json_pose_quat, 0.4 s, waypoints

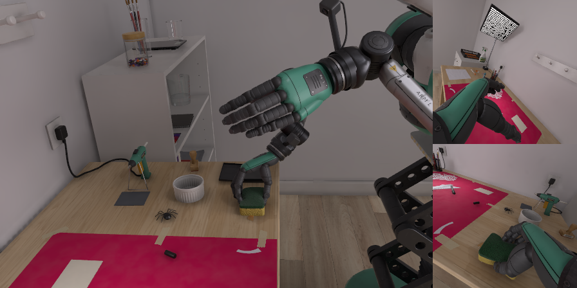R 525 70 773, 10 43 -90, 99 8 14, 47, tips 16 14 125, 21 76 126, 4 75 126, -13 71 121, -28 72 109. L 504 362 1141, 87 -21 -44, -30 -94 -14, 96, tips 15 12 123, 21 -106 124, 4 -106 125, -13 -107 122, -28 -104 102. Camera 443 953 1341, 17 -90 -41, -99 -15 -8
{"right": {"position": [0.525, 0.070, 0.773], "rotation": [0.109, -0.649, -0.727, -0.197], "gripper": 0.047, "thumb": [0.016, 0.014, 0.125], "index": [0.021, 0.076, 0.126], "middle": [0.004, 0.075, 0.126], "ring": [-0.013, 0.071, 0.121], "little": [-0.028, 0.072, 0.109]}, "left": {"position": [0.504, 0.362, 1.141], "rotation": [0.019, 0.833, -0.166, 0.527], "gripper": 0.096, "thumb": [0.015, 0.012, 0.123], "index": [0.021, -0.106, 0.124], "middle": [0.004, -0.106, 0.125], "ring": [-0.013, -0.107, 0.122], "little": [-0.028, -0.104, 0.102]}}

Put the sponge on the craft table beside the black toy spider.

{"right": {"position": [0.518, 0.130, 0.771], "gripper": 0.032, "thumb": [0.015, 0.021, 0.125], "index": [0.021, 0.075, 0.126], "middle": [0.004, 0.074, 0.125], "ring": [-0.013, 0.070, 0.121], "little": [-0.027, 0.072, 0.109]}, "left": {"position": [0.504, 0.363, 1.140]}}
